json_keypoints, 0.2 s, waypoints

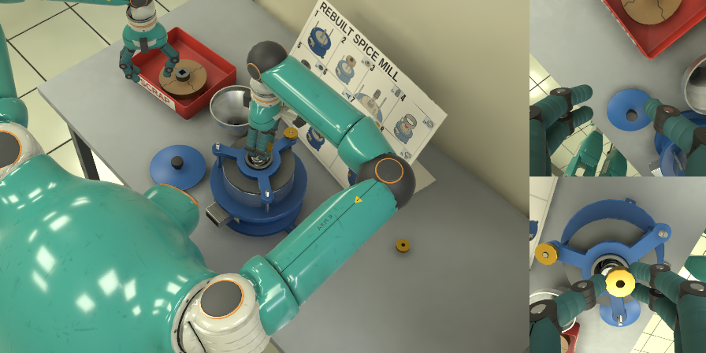R 420 -10 226, 0 0 -100, -98 -21 0, 20, tips 0 -18 145, 12 19 147, -12 19 146. L 441 318 203, 1 1 -100, 66 -76 0, 49, tips 0 34 145, 12 -32 147, -12 -32 146. Base. Camera -293 -529 1382, 46 34 -82, 60 -80 1
{"right": {"points": [420.4, -10.0, 346.5, 439.7, -5.9, 226.4, 400.3, -14.3, 226.5], "thumb": [0.0, -18.4, 145.1], "index": [11.5, 19.0, 146.6], "middle": [-11.5, 19.1, 146.2]}, "left": {"points": [440.0, 317.3, 323.3, 463.1, 292.1, 203.3, 418.2, 343.9, 203.4], "thumb": [0.0, 33.7, 145.5], "index": [11.5, -32.1, 146.7], "middle": [-11.5, -31.9, 146.3]}, "base": [0.0, 0.0, 0.000]}

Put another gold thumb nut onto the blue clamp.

{"right": {"points": [410.7, 37.8, 345.5, 420.6, 45.3, 225.4, 400.2, 29.7, 225.5], "thumb": [0.0, -6.5, 141.2], "index": [11.5, 8.5, 142.9], "middle": [-11.5, 9.6, 142.5]}, "left": {"points": [440.0, 317.1, 323.0, 463.2, 292.1, 202.9, 417.9, 344.4, 203.2], "thumb": [0.0, 34.7, 145.6], "index": [11.5, -32.1, 146.2], "middle": [-11.5, -32.3, 146.3]}, "base": [-0.8, 0.4, 0.000]}
